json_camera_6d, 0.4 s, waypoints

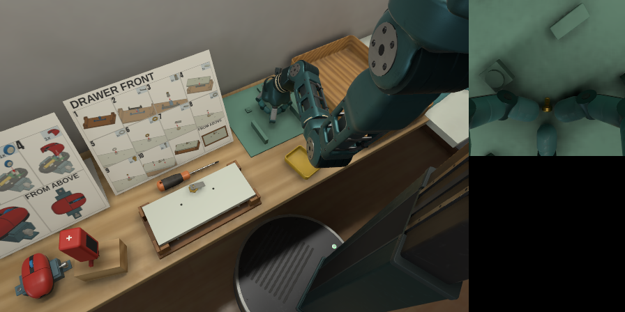R 132 -144 1068, -3 53 85, 80 52 -30, 17, tips 0 -17 137, 15 8 136, -14 8 137. Base. Camera 831, 3 -53 -85
{"arm": {"position": [0.132, -0.144, 1.068], "rotation": [0.602, -0.669, 0.436, 0.798, 0.523, -0.300], "gripper": 0.017, "thumb": [0.000, -0.017, 0.137], "index": [0.015, 0.008, 0.136], "middle": [-0.014, 0.008, 0.137]}, "base": [0.000, 0.000, 0.000]}

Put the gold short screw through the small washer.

{"arm": {"position": [0.132, -0.145, 1.069], "rotation": [0.603, -0.668, 0.435, 0.797, 0.524, -0.299], "gripper": 0.007, "thumb": [0.000, -0.011, 0.137], "index": [0.011, 0.006, 0.136], "middle": [-0.010, 0.005, 0.137]}, "base": [0.000, 0.000, -0.001]}
